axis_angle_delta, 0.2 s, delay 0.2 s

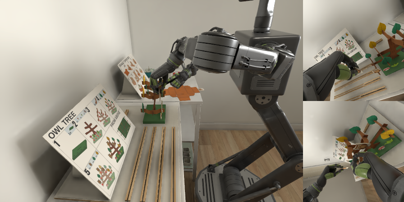R 406 -19 229, 3 96 26, 79 14 -60, 0, tips 33 78 95, 29 110 121, 5 40 64, -10 37 59, -22 37 55. L 453 156 241, 4 2 -100, -99 -15 -4, 0, tips 15 -41 125, 25 -53 126, 6 -55 125, -10 -43 56, -22 -42 51. Base. Camera 320 879 554, 21 -87 -44, -98 -20 -7

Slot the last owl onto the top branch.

right position: 0.0 0.0 0.0; thumb: 0.0 0.1 -0.1; index: 0.0 -0.1 0.0; middle: 0.0 0.0 0.0; ring: 0.0 0.0 0.0; little: 0.0 0.0 0.0
left position: 1.1 -8.8 3.7; rotation: 0.12 0.18 0.98 1.1; thumb: 0.2 -1.6 -0.6; index: -0.3 0.9 -0.4; middle: -0.1 0.6 -0.3; ring: 0.0 0.0 0.0; little: 0.1 0.0 0.0
base: 0.0 0.0 0.0
